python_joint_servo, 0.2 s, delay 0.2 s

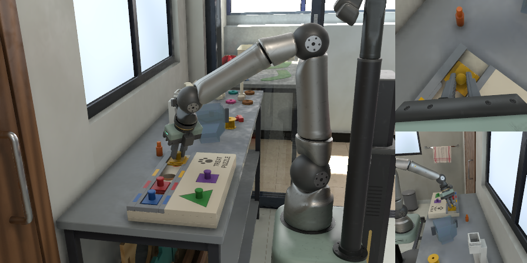R joints -33 -3 -24 124 -31 48 75, 451 -23 65, 30 -32 -90, -74 -68 0, 20. Torso joints 307. Camera 107 1162 569, 21 -92 -33, -98 -21 -3
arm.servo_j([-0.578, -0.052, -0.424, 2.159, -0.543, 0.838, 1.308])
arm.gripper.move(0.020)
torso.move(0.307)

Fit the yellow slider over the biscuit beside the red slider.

arm.servo_j([-0.599, -0.043, -0.391, 2.151, -0.544, 0.860, 1.359])
arm.gripper.move(0.000)
